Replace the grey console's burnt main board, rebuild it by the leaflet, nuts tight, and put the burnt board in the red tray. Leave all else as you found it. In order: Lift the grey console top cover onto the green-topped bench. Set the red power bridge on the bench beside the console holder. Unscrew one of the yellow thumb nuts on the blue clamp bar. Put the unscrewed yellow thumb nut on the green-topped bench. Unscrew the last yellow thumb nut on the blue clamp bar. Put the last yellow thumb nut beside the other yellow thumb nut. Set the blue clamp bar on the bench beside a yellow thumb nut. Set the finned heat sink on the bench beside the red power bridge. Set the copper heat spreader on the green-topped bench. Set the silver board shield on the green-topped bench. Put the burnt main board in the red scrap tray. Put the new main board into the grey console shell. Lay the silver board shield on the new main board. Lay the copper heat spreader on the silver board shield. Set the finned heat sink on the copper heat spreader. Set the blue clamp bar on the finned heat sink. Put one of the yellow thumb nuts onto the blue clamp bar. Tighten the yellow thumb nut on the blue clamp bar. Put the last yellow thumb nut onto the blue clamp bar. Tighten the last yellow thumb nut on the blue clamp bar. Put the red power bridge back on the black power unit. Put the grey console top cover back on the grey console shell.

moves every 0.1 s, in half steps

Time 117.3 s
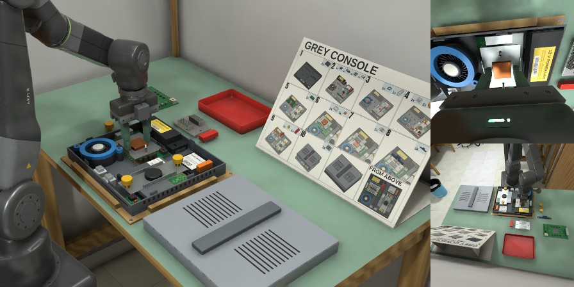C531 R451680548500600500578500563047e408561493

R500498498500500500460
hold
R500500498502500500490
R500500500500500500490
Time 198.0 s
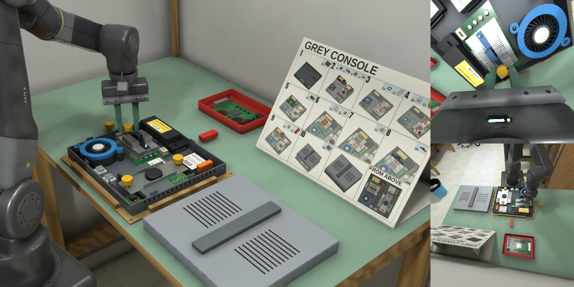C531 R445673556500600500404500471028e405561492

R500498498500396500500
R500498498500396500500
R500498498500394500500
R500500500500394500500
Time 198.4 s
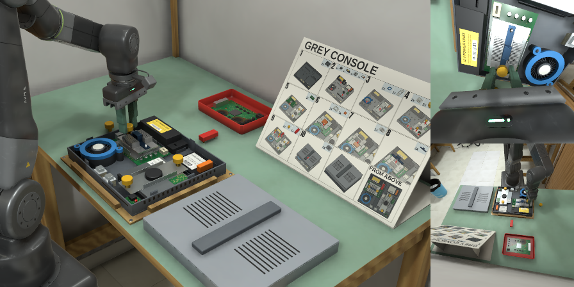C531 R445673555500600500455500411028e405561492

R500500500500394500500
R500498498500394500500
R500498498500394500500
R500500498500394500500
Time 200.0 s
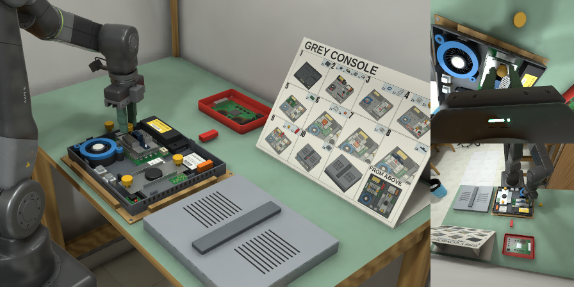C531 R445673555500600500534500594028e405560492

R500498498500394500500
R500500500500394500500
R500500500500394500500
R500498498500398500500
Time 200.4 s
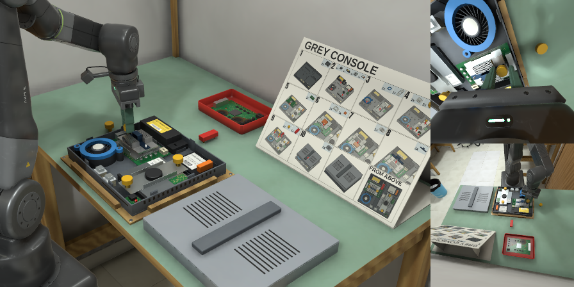C531 R445673556500600500455500589028e405561492

R500498498500416500500
R500498498500440500500
R500500500500468500500
hold
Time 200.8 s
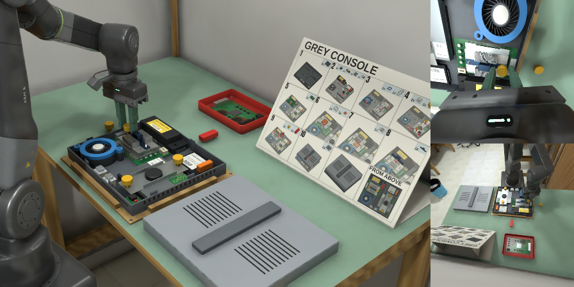C531 R445673555500600500419500558028e405561492

hold
R500498498500502500472
hold
hold
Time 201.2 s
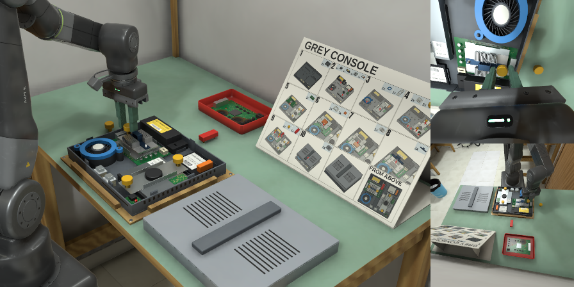C531 R445673555500600500419500559024e405561492

hold
hold
hold
R500500498502522500500
R498500498502548500500
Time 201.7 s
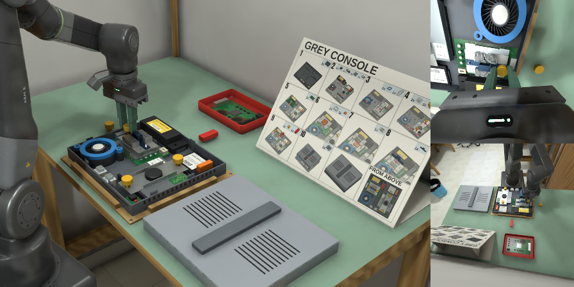C531 R445673555500600500423500564023e405560491

R498500498500576500500
R500500498500596502500
R500500498500604502500
R500500498500606500500
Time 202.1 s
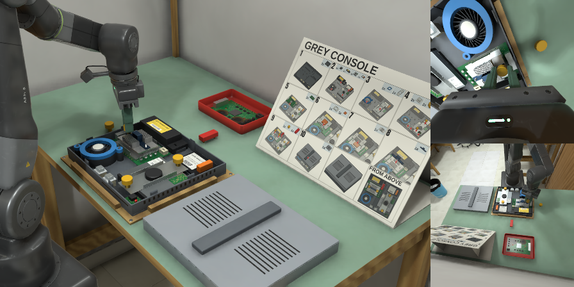C531 R445673555500600500480500598023e405560491

R500500498500606500500
R500500498500606500500
R500500498500606500500
R500500498500606500500
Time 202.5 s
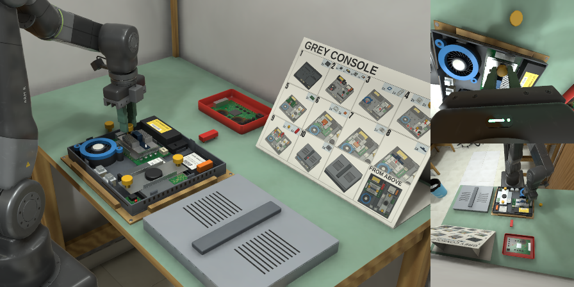C531 R445673555500600500558500581023e405560492

R500500498500606500500
R500500498500606500500
R498500498502606500500
R498500498502606500500
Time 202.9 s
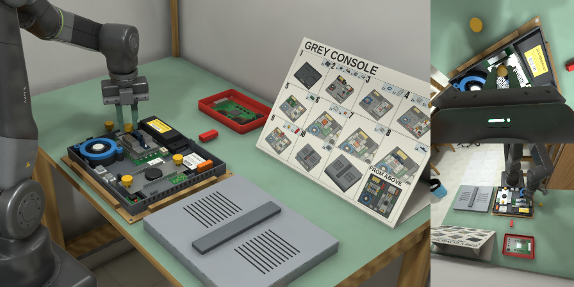C531 R445673555500600500599500513023e405560492

R500500498500606500500
R500500498500606500500
R500500498500606500500
R500500498500606500500
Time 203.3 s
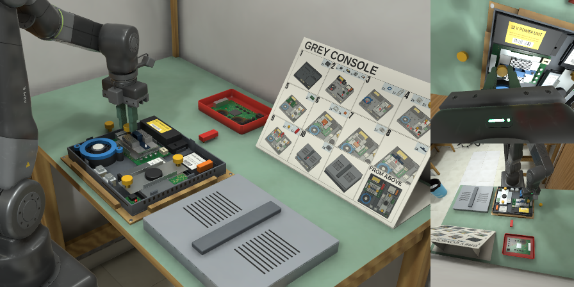C531 R445673555500600500577500437023e405560492

R500500498500606500500
R500500498500606500500
R500500498500606500500
R500500498500606500500
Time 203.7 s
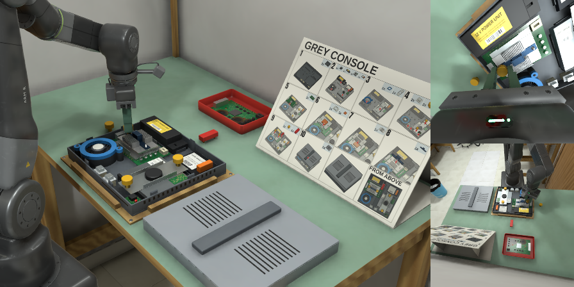C531 R445673555500600500507500400023e405560492

R500500498500606500500
R500500498500606500500
R500500498500606500500
R500500498500606500500
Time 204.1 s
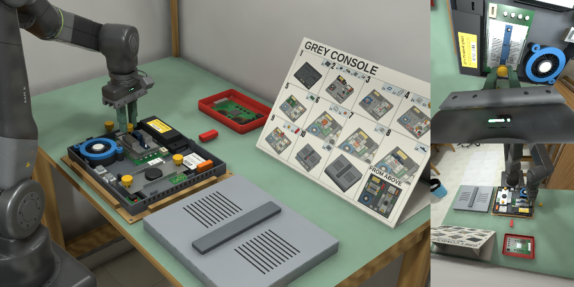C531 R445673555500600500432500427023e405560492

R500500498500606500500
R500500498500602500500
R500500498500582500500
R500500498500558500510
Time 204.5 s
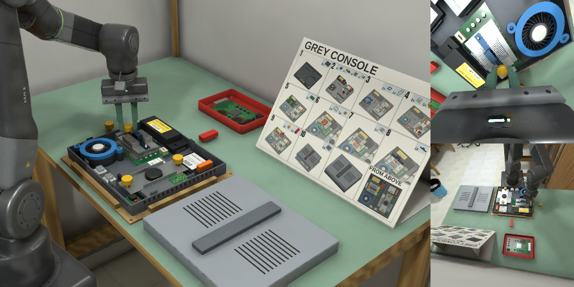C531 R445673555500600500401500485023e405561492

R500500498500532500506
hold
hold
hold
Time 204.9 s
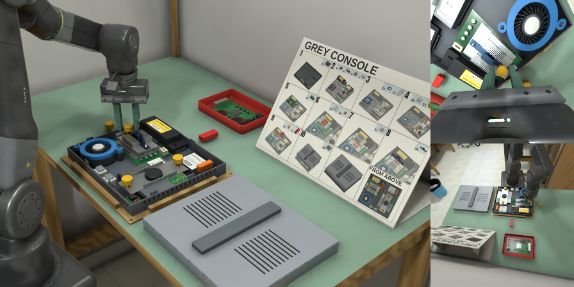C531 R445673555500600500400500506029e405561492

R500498500
hold
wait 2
R500500498500478500500
R500500498500452500500
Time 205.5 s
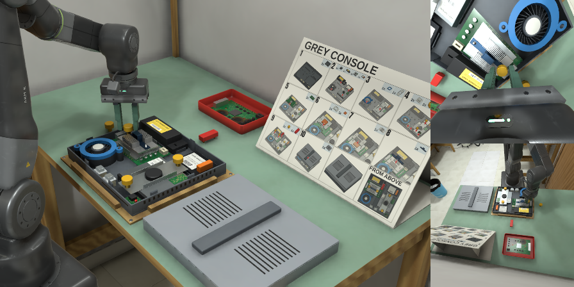C531 R445673555500600500400500499029e405561492

R500500500500426500500
R500498500500404500500
R500498498500396500500
R500498498500394500500
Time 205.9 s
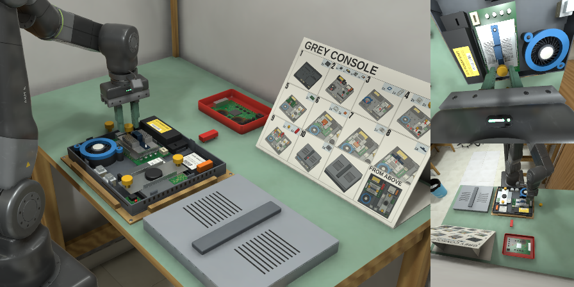C531 R445673555500600500423500436029e405561492

R500500498500394500500
R500500500500394500500
R500500500500394500500
R500498498500394500500
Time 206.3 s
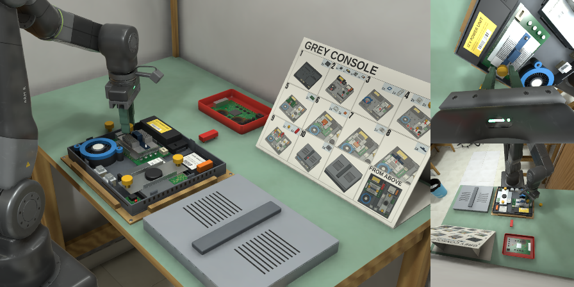C531 R445673556500600500494500400029e405561492

R500498498500394500500
R500500498500394500500
R500500498500394500500
R500500498500394500500
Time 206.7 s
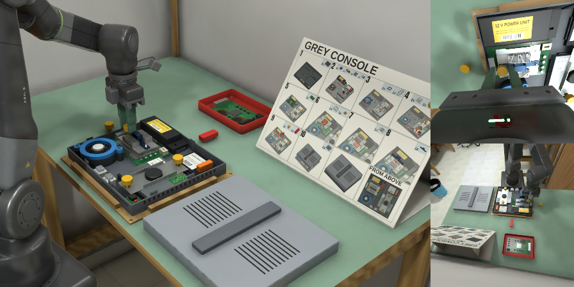C531 R445673555500600500569500427029e404560491

R500498500500394500500
R500498500500394500500
R500500498500394500500
R500500498500394500500
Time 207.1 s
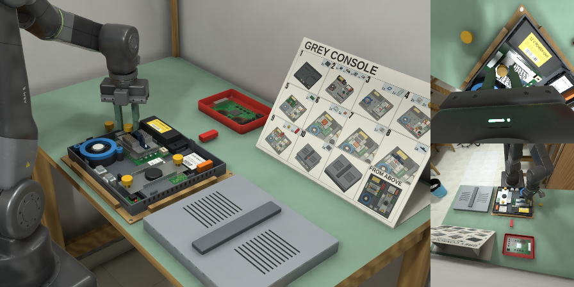C531 R445673555500600500600500501029e405560491

R500500500500394500500
R500498500500394498500
R500498498500394498500
R500500498500396500500
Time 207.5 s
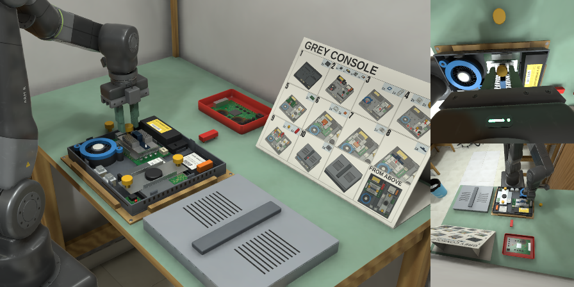C531 R445673555500600500568500573029e405560492

R500500498500396500500
R500498498500394500500
R500498498500394500500
R500500500500394500500
